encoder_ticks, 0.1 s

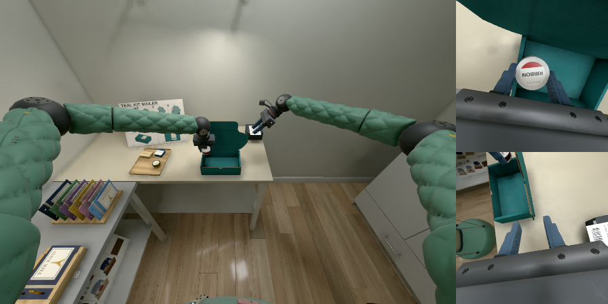R joints 81 42 -91 82 119 -59 -62, 906 -155 1024, 0 64 -77, 100 0 0, 40. L joints 90 35 -111 98 71 -63 70, 838 127 925, 26 1 -97, 1 -100 0, 52. Torso joints 779. Base. Head 0 42. Camera 151 -1 1543, 73 0 -68, 0 -100 0
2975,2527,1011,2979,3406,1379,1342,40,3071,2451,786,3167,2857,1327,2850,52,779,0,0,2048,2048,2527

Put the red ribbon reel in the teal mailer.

2976,2528,1011,2981,3405,1379,1343,40,3068,2383,793,3142,2860,1315,2891,42,777,0,0,2048,2049,2527
